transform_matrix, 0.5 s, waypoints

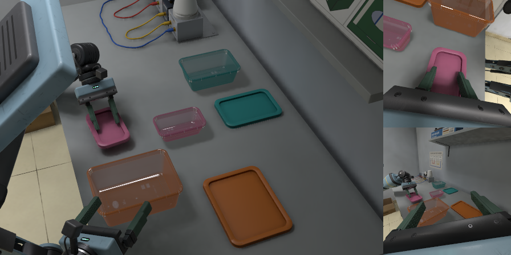R 425 -138 1065, 40 91 -7, 87 -36 32, 110. L 323 324 846, 30 -64 -70, -91 -42 -1, 50. Camera 558 -712 1842, 1 71 -70, 100 -2 0
right matrix: -0.272 0.875 0.401 0.425 0.191 -0.360 0.913 -0.138 0.943 0.325 -0.070 1.065; gripper: 0.110
left matrix: 0.293 -0.906 0.305 0.323 -0.641 -0.422 -0.641 0.324 0.710 -0.008 -0.705 0.846; gripper: 0.050

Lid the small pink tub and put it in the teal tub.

right matrix: -0.271 0.875 0.401 0.425 0.191 -0.360 0.913 -0.138 0.943 0.324 -0.070 1.065
left matrix: 0.496 -0.697 0.519 0.386 -0.496 -0.717 -0.489 0.337 0.713 -0.015 -0.701 0.892; gripper: 0.056
